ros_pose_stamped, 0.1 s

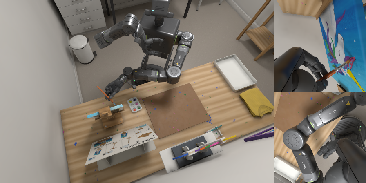R 337 73 460, -45 84 -30, 27 -19 -94, 72, tips 15 3 124, 24 90 126, 6 90 125, -10 41 66, -21 40 59. L 673 -120 278, 88 10 47, -41 67 63, 4, tips 16 -36 124, 24 -56 126, 6 -55 125, -10 -43 56, -22 -42 51. Base. Camera 955 176 1145, -40 -16 -90, -35 94 -1
right_pose: {position: {x: 0.3372, y: 0.0728, z: 0.4603}, orientation: {x: -0.766, y: -0.254, z: 0.102, w: 0.582}}
right_gripper: {position: 0.0725}
right_thumb: {thumb_x: 0.0150, thumb_y: 0.0028, thumb_z: 0.1244}
right_index: {index_x: 0.0240, index_y: 0.0901, index_z: 0.1259}
right_middle: {middle_x: 0.0062, middle_y: 0.0904, middle_z: 0.1254}
right_ring: {ring_x: -0.0099, ring_y: 0.0407, ring_z: 0.0660}
right_little: {little_x: -0.0212, little_y: 0.0396, little_z: 0.0593}
left_pose: {position: {x: 0.6732, y: -0.1201, z: 0.2783}, orientation: {x: 0.171, y: 0.487, z: 0.371, w: 0.772}}
left_gripper: {position: 0.0041}
left_thumb: {thumb_x: 0.0156, thumb_y: -0.0364, thumb_z: 0.1236}
left_index: {index_x: 0.0240, index_y: -0.0557, index_z: 0.1258}
left_middle: {middle_x: 0.0063, middle_y: -0.0554, middle_z: 0.1250}
left_ring: {ring_x: -0.0099, ring_y: -0.0430, ring_z: 0.0561}
left_little: {little_x: -0.0219, little_y: -0.0416, little_z: 0.0505}
base: {forward: 0.0000, left: 0.0000, turn_left: 0.000}

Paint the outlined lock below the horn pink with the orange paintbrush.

right_pose: {position: {x: 0.3372, y: 0.0726, z: 0.4602}, orientation: {x: -0.766, y: -0.254, z: 0.102, w: 0.582}}
right_gripper: {position: 0.0727}
right_thumb: {thumb_x: 0.0151, thumb_y: 0.0022, thumb_z: 0.1244}
right_index: {index_x: 0.0240, index_y: 0.0900, index_z: 0.1259}
right_middle: {middle_x: 0.0061, middle_y: 0.0906, middle_z: 0.1254}
right_little: {little_x: -0.0209, little_y: 0.0396, little_z: 0.0594}
left_pose: {position: {x: 0.6802, y: -0.1219, z: 0.2820}, orientation: {x: 0.171, y: 0.487, z: 0.371, w: 0.772}}
left_gripper: {position: 0.0000}
left_thumb: {thumb_x: 0.0158, thumb_y: -0.0454, thumb_z: 0.1205}
left_index: {index_x: 0.0231, index_y: -0.0514, index_z: 0.1244}
left_middle: {middle_x: 0.0060, middle_y: -0.0513, middle_z: 0.1233}
left_ring: {ring_x: -0.0100, ring_y: -0.0432, ring_z: 0.0561}
left_little: {little_x: -0.0216, little_y: -0.0416, little_z: 0.0504}
base: {forward: 0.0000, left: 0.0001, turn_left: 0.000}
